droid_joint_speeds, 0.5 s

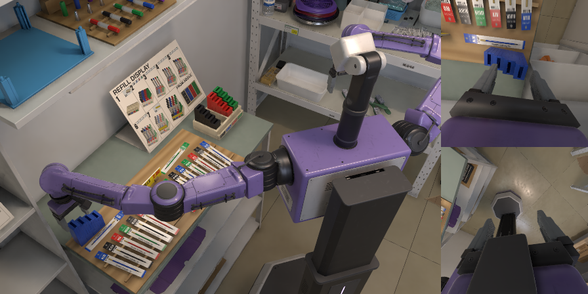R joints 151 50 58 119 -15 -110 93, 383 -182 296, 0 0 -100, 0 -100 0, 94. L joints 78 104 102 47 55 113 124, 185 831 135, 0 0 -100, -62 79 0, 70. Torso joints 759. Base. Camera -658 557 1265, 66 -17 -73, -27 -96 -1

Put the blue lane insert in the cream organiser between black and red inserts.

[0.00, 0.00, 0.00, 0.00, 0.00, 0.00, 0.00, 0.00, 0.10, -0.03, -0.23, -0.03, 0.16, -0.17, 0.07, 0.26, 0.000, 0.000, 0.000, 0.000]
